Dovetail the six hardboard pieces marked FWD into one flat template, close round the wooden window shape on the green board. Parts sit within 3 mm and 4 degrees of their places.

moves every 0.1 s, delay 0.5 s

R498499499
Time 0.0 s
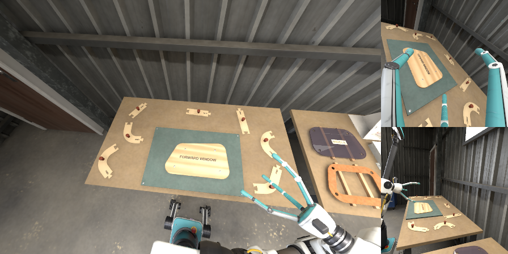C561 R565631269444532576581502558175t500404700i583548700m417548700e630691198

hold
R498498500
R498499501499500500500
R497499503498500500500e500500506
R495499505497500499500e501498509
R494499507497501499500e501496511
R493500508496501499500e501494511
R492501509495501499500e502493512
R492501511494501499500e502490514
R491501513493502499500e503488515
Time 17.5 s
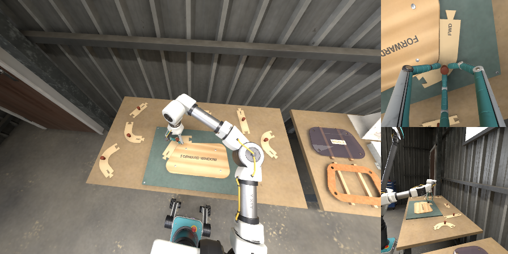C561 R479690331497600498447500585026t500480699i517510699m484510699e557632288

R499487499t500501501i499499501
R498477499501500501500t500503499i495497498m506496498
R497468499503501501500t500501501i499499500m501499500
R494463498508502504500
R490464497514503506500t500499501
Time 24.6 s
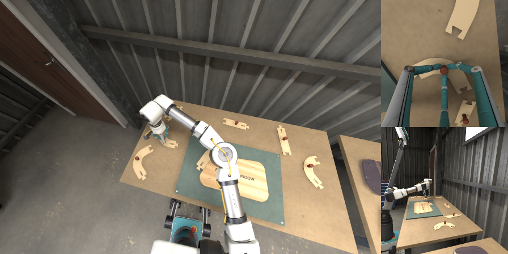C561 R457693334500600500460500591013t500486699i510506698m489506698e532632288

R499494499
R499487499
R500474499500501500500
R503465498500503500500
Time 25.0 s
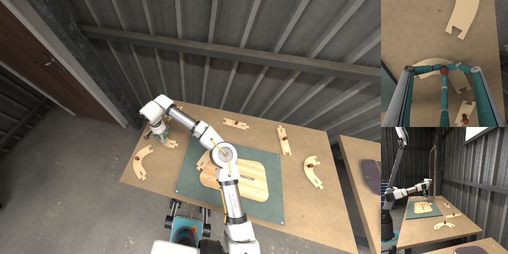C561 R457693334500600500460500591011t500487698i509506698m490506698e532632288

R512460496500508500500
R524463493500514500500
R540472490500523500500
R553483486500530500500
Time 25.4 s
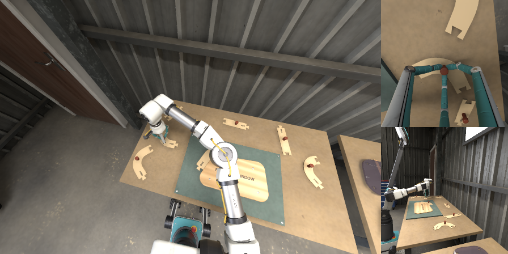C561 R457692334500600500460500591011t500487698i509506698m490506698e532631288

R563491484500536500500
R568496482500540500500
R569498482499541500500e571498488
R570499482499542499500
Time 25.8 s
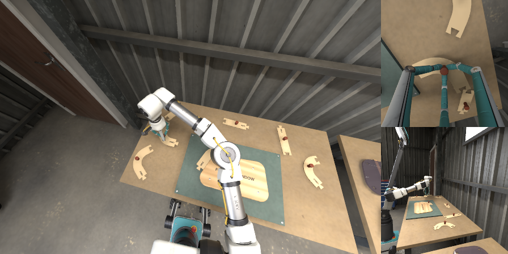C561 R460680334500600500467500594011t500487698i509506698m490506698e534625286

R569499482499542499500
R569499482499542499500
R569499482499541499500
R569499482499541499500i486491494m515492494
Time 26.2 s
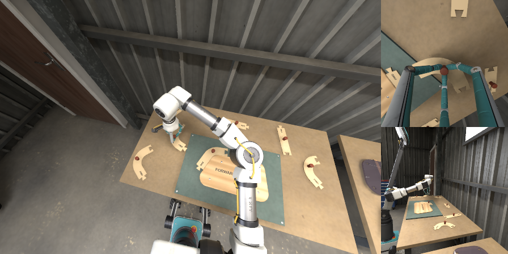C561 R479676329500600501504499600011t500487698i509506698m490506698e555623285

R569498482499541499500
R569498482500542499500e555501463
R569498482500542499500
R569499482500542499500
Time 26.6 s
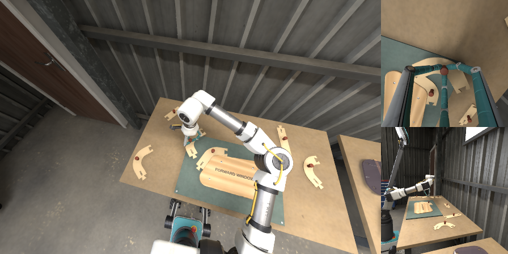C561 R502676323500600500550500587011t500487698i509506698m490506698e577622279

R569499482500541500500
R569499483499541499500
R568499483499541499500e539507455
R566499483499542499500
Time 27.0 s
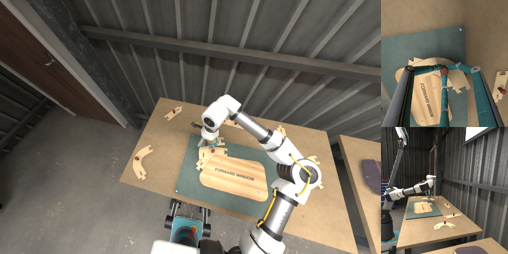C561 R525676317500600500584500554011t500488698i509506698m490506698e596623268

R566500483500542499500
R566500483500542499500
R566501484500541499500
R565500483500541499500
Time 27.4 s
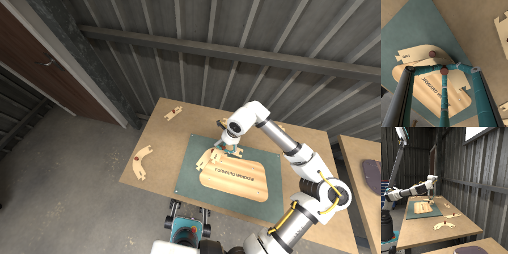C561 R548676311500600500600500509011t500488698i509506698m490506698e612624253

R564500483500540498500e520511461
R562502484500539498500e517510463
R555507486500534499500
R547512488500527499500
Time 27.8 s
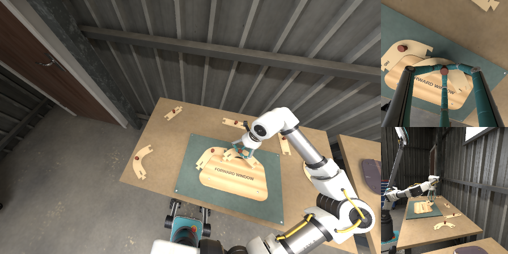C561 R571677307500600499592499462011t500488698i509506698m490506698e623627239

R534518491500518499500
R522520493500511499500t500510497m515491493
R512518496
R506513498
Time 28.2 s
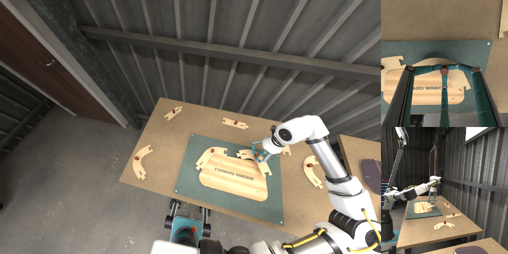C561 R592677301501600499565499424011t500488698i509506698m490506698e630631225

R502507499
hold
hold
hold
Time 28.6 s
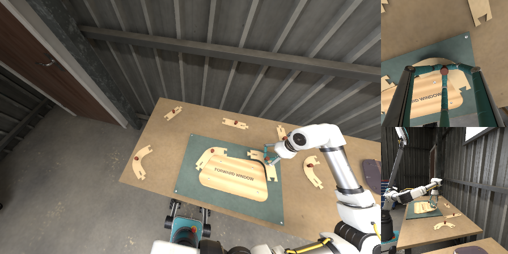C561 R606682297501600499543499410011t500488698i509506698m490506698e633635217

hold
hold
R498498499
R497498499
